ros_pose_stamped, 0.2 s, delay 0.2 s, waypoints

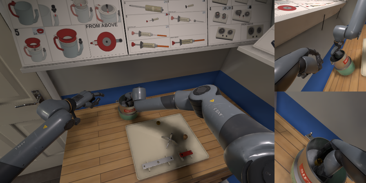R 742 -175 87, 4 5 -100, 100 6 4, 29, tips 17 23 124, 26 70 125, 6 68 125, -13 42 60. L 655 29 248, 31 -31 -90, -63 65 -43, 0, tips 35 -77 94, 29 -110 121, 6 -40 65, -13 -37 60. Base. Camera 149 -28 743, 71 -25 -66, -33 -94 0
right_pose: {position: {x: 0.7422, y: -0.1751, z: 0.0869}, orientation: {x: -0.683, y: -0.729, z: -0.033, w: 0.003}}
right_gripper: {position: 0.0291}
right_thumb: {thumb_x: 0.0174, thumb_y: 0.0232, thumb_z: 0.1237}
right_index: {index_x: 0.0256, index_y: 0.0697, index_z: 0.1251}
right_middle: {middle_x: 0.0056, middle_y: 0.0680, middle_z: 0.1245}
right_ring: {ring_x: -0.0134, ring_y: 0.0418, ring_z: 0.0599}
left_pose: {position: {x: 0.6552, y: 0.0292, z: 0.2484}, orientation: {x: -0.366, y: 0.904, z: -0.204, w: 0.087}}
left_gripper: {position: 0.0000}
left_thumb: {thumb_x: 0.0350, thumb_y: -0.0771, thumb_z: 0.0941}
left_index: {index_x: 0.0295, index_y: -0.1096, index_z: 0.1208}
left_middle: {middle_x: 0.0056, middle_y: -0.0404, middle_z: 0.0645}
left_ring: {ring_x: -0.0130, ring_y: -0.0373, ring_z: 0.0595}
base: {forward: 0.0000, left: 0.0000, turn_left: 0.000}

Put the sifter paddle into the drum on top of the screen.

right_pose: {position: {x: 0.7422, y: -0.1751, z: 0.0889}, orientation: {x: -0.683, y: -0.729, z: -0.033, w: 0.003}}
right_gripper: {position: 0.0290}
right_thumb: {thumb_x: 0.0167, thumb_y: 0.0241, thumb_z: 0.1237}
right_index: {index_x: 0.0253, index_y: 0.0693, index_z: 0.1246}
right_middle: {middle_x: 0.0056, middle_y: 0.0691, middle_z: 0.1245}
right_ring: {ring_x: -0.0134, ring_y: 0.0407, ring_z: 0.0651}
left_pose: {position: {x: 0.6553, y: 0.0292, z: 0.2479}, orientation: {x: -0.369, y: 0.903, z: -0.203, w: 0.087}}
left_thumb: {thumb_x: 0.0363, thumb_y: -0.0779, thumb_z: 0.0945}
left_index: {index_x: 0.0298, index_y: -0.1095, index_z: 0.1208}
left_middle: {middle_x: 0.0056, middle_y: -0.0402, middle_z: 0.0646}
left_ring: {ring_x: -0.0128, ring_y: -0.0375, ring_z: 0.0598}
